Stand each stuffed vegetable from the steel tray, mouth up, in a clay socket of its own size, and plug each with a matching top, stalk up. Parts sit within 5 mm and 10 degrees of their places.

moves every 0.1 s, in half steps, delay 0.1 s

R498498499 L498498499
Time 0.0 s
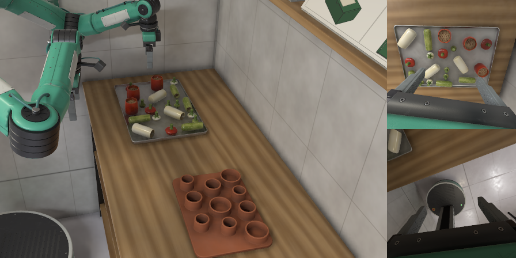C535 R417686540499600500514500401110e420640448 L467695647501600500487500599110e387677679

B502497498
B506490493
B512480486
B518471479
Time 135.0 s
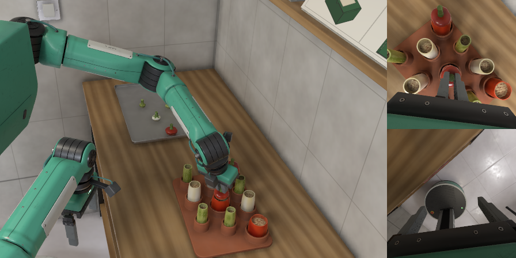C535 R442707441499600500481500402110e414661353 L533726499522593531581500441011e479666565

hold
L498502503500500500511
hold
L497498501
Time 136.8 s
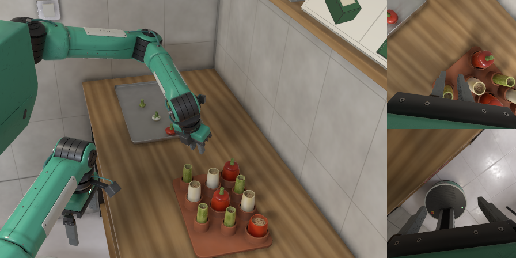C535 R442707441499600500481500402110e414661353 L512719543523593530580499439025e460660615

L438514622
L438514624500502500500
L439514620
L439514620
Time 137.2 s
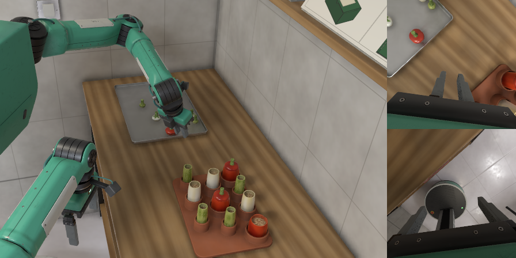C535 R442707442499600500481500402110e414661353 L499723570524593529579499439025e439655637

L439514620
L438514622
L438514622500502500503
L439514620
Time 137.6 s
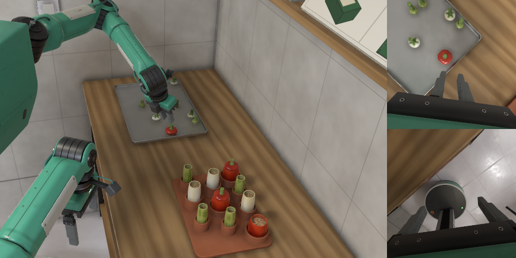C535 R442707442499600500481500402110e414661353 L486726596524593529579499438025e414644651

L440512618
L441512617502502501500
L440512618e410450510
L439512616
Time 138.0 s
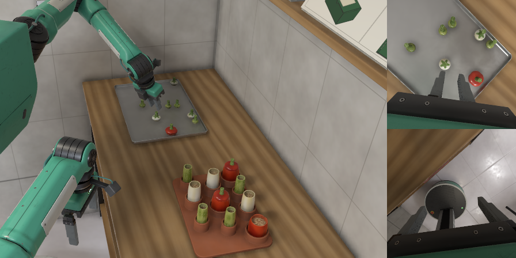C535 R442707442499600500481500402110e414661353 L473730623523593529578500437028e392631655

L442512610
L453510591500502500500
L466504564
L481500533
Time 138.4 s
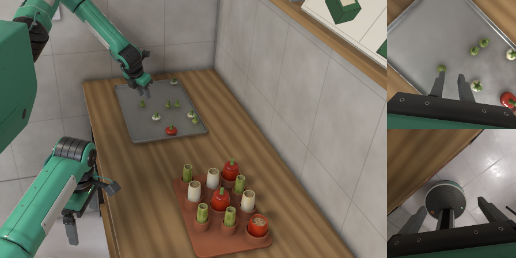C535 R442707442499600500481500402110e414661353 L462733645524593529577500436028e380622654

hold
L497498501
hold
L497502498
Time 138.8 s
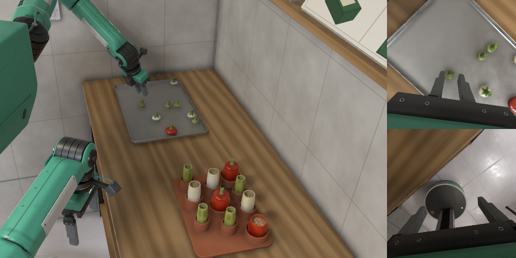C535 R442707442499600500481500402110e414661353 L461733648524593529577500436028e379622654

L497524498
L499548497
L499552497
L498540499
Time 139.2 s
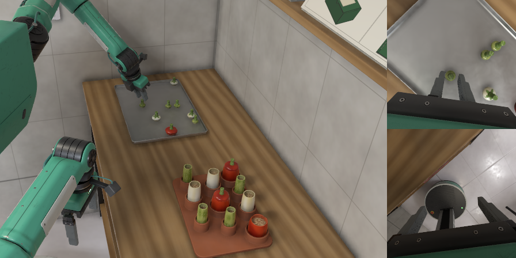C535 R442707442499600500481500402110e414661353 L461742648524593529577500436028e385625655

L496522499
L497506498
hold
hold
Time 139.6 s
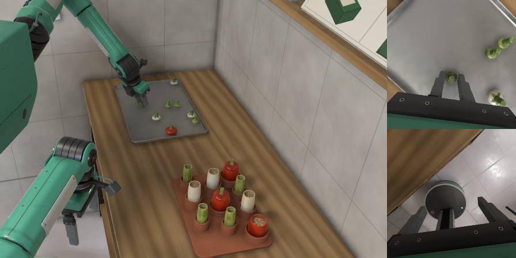C535 R442707442499600500481500402110e414661353 L460745648524593529577500436028e387627655

L499498497500500500481
hold
hold
hold
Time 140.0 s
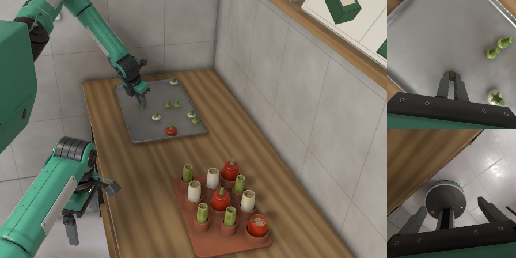C535 R442707442499600500481500402110e414661353 L461745648524593529577500436011e387627655

hold
L497500501500500500497
L497500501500500500497
L497500501500500500497
L498500499500500500497
L498486499500500500497
L498460499500500500497
L505436482500500500497
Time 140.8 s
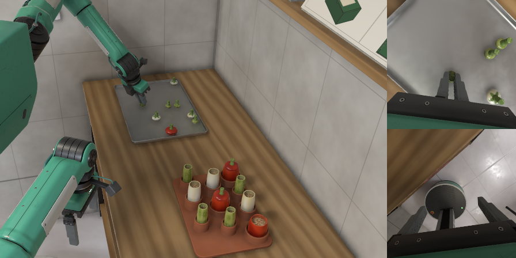C535 R442707442499600500481500402110e414661353 L461741648524593529577500436011e384625655

L514422449500500500497
L526430417500502500497e502510501
L535458391500502500497e536534504
L543478375500502500497
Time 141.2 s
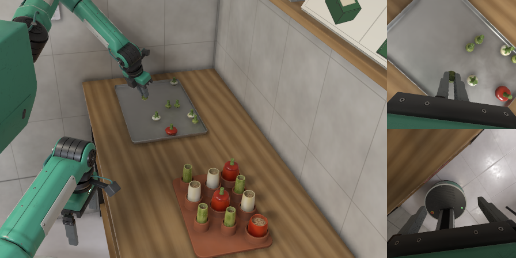C535 R442707441499600500481500402110e414661353 L466728631524593528576500435011e385626655

L543486375500502500497
L541484374500504500497
L538484372500504500497
L537484374500502500497
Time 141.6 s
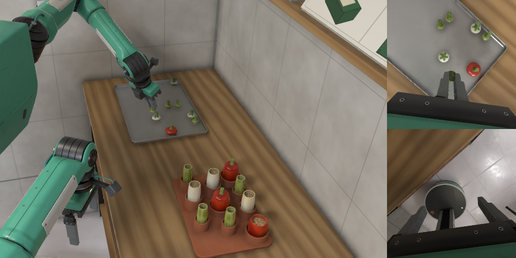C535 R442707442499600500481500402110e414661353 L476724604525593528575500434011e405638653

L539484375500502500497
L542482372500502500497e624554449
L542482372500502500497e625550436
L541482374500502500497
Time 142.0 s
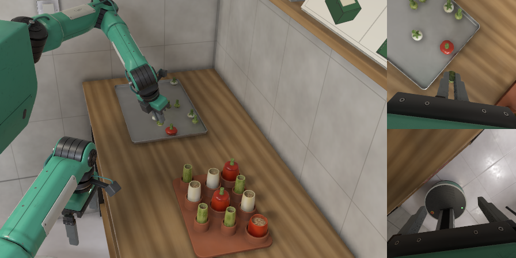C535 R442707442499600500481500402110e414661353 L485721576525593528574500433011e431650643

L537486374500502500497
L540484373500504500497
L540482373500504500497e601530399
L539482378499502497497e591518397
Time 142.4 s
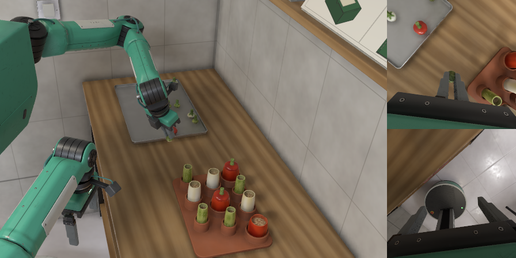C535 R442707441499600500481500402110e414661353 L494718549525593527573501431011e454659623

L538484379499502497497
L533486390500502500497
L526488417500502500497
L516492450498502499497
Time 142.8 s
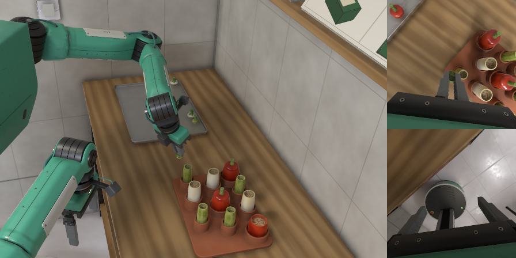C535 R442707441499600500481500402110e414661353 L502715526526593528572501430011e468662602

L506494480
L498496499498500499497
L496498502500500500497
L497500501500500500497
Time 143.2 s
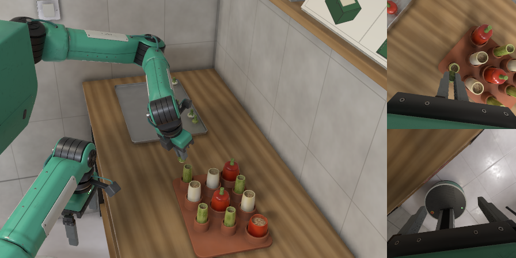C535 R442707441499600500481500402110e414661353 L503714523526593527572500430011e470663600

L509504504500500500497
L526514512500500500497
L527520513
L513520509
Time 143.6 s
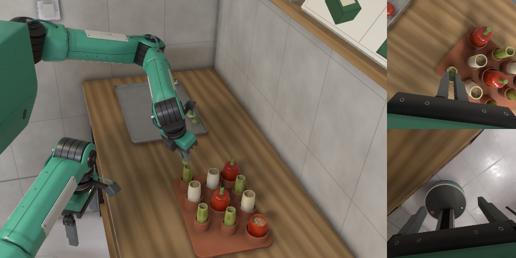C535 R442707441499600500481500402110e414661353 L507717525526593527572500430011e469663600

L502518504
L499518502
L497516501
L498514499
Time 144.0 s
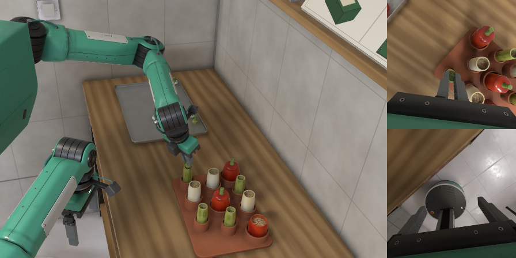C535 R442707441499600500481500402110e414661353 L508722525526593527572500430011e469665600

L498510499
L497504501
L497500501500500500511
hold
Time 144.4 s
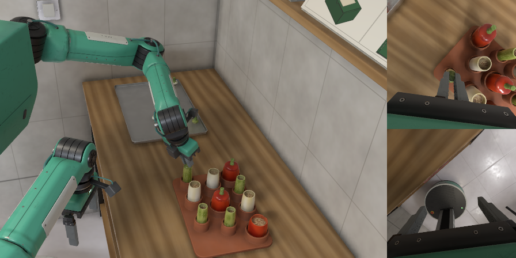C535 R442707441499600500481500402110e414661353 L508723525526593527572500430019e468666600

hold
hold
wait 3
L499472502
L496446509
